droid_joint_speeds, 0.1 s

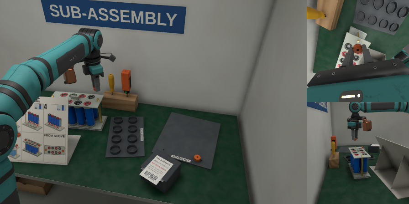R joints -4 6 86 0 87 -135, 721 46 1022, 0 1 -100, -66 -75 -1, 26. Camera -72 -461 1587, 78 23 -58, 30 -95 2

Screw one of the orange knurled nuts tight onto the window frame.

[0.00, 0.00, 0.22, 0.00, -0.22, 0.00, 1.00]
